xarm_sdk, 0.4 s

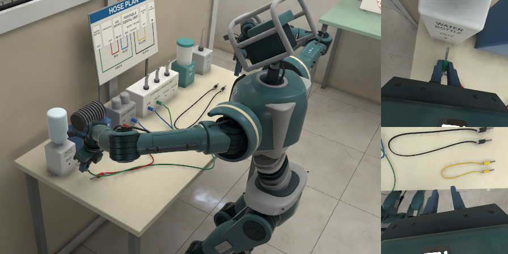R 322 -403 1026, 6 1 -100, 20 -98 0, 31. L 549 327 853, 34 1 -94, 1 -100 0, 13. Base. Camera -397 1269 1977, 40 -72 -57, -84 -53 8
right.set_servo_cartesian([322.3, -403.1, 1026.2, 180.0, -3.4, 11.5])
right.set_gripper_position(236)
left.set_servo_cartesian([549.0, 326.6, 852.8, -179.9, -20.1, 0.6])
left.set_gripper_position(103)
base.move(0.0, 0.0, 0.0)

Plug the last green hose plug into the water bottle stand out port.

right.set_servo_cartesian([322.3, -403.0, 1026.2, 180.0, -3.4, 11.5])
left.set_servo_cartesian([563.0, 337.3, 850.0, -179.9, -19.6, 0.1])
left.set_gripper_position(0)
base.move(0.2, 0.0, 0.0)
